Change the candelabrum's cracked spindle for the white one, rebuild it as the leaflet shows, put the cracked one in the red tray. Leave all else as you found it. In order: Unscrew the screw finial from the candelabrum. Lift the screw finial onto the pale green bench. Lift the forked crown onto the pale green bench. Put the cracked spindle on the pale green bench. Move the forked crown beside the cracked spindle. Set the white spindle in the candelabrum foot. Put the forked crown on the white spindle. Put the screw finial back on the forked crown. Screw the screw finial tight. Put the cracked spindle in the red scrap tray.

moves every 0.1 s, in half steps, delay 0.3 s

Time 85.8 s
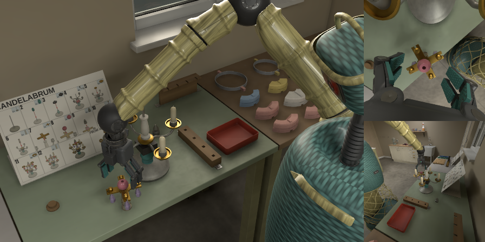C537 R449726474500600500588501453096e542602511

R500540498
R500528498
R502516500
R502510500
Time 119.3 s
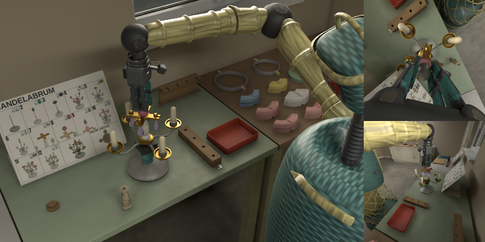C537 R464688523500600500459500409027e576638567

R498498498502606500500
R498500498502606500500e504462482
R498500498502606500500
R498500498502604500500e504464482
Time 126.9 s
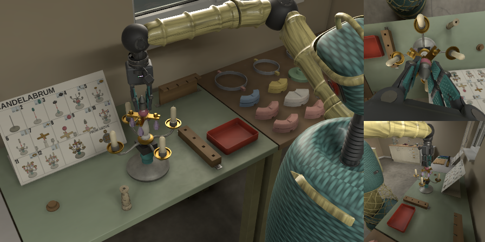C537 R464689523500600500400500500028e577628563

R496500496500606500500
R496500496500604500500e502462476
R496500496500604500500
R496500498502606500500e503460472
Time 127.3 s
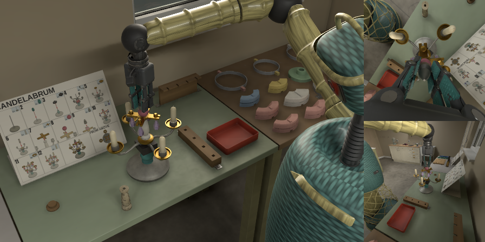C537 R464689523500600500429500571028e578620559

R496500498502606500500
R496500498502606500500e501456466
R496500498502606500500
R496500498502606500500e498454460
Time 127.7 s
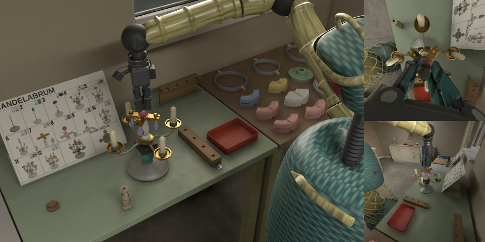C537 R464689523501600500499500600028e578612553

R498500498504604500500
R498500500504604500500e497452451
R498500500504606500500
R498500500502606498500e492454443
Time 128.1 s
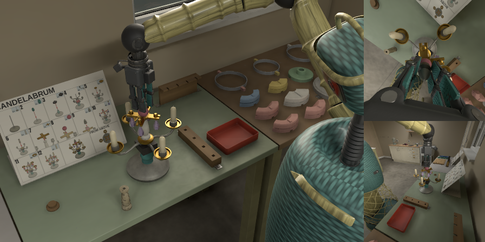C537 R464689523500600499563501578028e579605547

R498500500502604498500
R498500500502604498500e488456437
R500500500502606498500
R500500500502606498500e483458428
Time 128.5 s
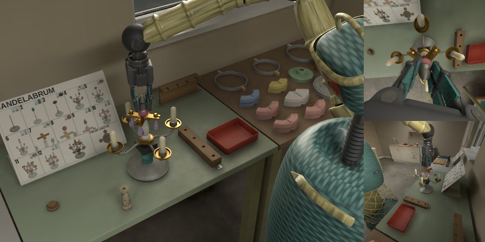C537 R464689523500600499599500511028e578595536

R500500500502604498500e481462426
R500500500502596498500e479468428
R500500500502562498500
R500500500502524498500
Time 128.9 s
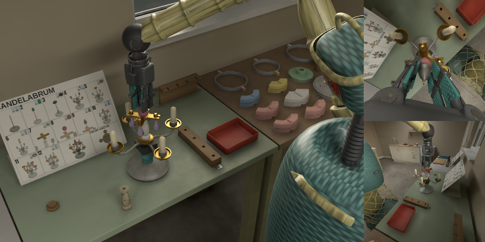C537 R464689523499600499572500431028e574584519

hold
hold
R500500500500482500513
R500500500500462500500e507512529
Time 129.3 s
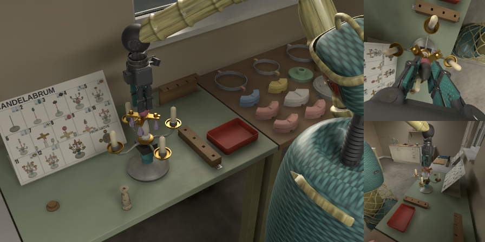C537 R464689523500600500549500413028e573581512

R500500500500434500500e511522549
R500500500500408500500e514534566
R500500500500394500500e515540574
R500500500500394500500
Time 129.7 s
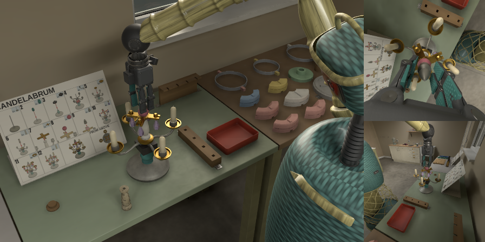C537 R464689523500600500571500430041e574583518

R500500498500394500500e509544567
R500500498500394498500
R500502500498392500500e506550561
R498502500498394500500e506552557
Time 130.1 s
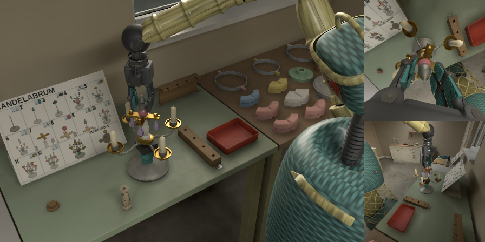C537 R464689523500600500600500491041e577590529

R500500500498394500500
R500500498500394500500e501548546
R498500498500392500500
R498502498500392500500e498548540
